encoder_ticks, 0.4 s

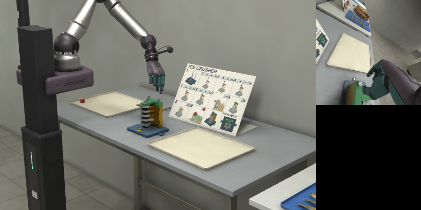R joints -17 51 -57 113 7 32 83, 373 -285 207, 0 0 -100, -42 -91 0, 16, tips 15 25 125, 15 70 126, 6 43 74, -10 39 65, -21 39 59. Torso joints 861. Base. Camera -1142 -1862 813, 66 69 -30, 72 -69 0
1852,2627,1401,3331,2124,2414,2991,16,15,25,125,15,70,126,6,43,74,-10,39,65,-21,39,59,861,0,0,2048

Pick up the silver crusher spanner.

1852,2627,1401,3331,2124,2414,2991,72,15,-12,123,15,105,124,6,43,75,-10,40,66,-21,38,59,861,0,0,2048
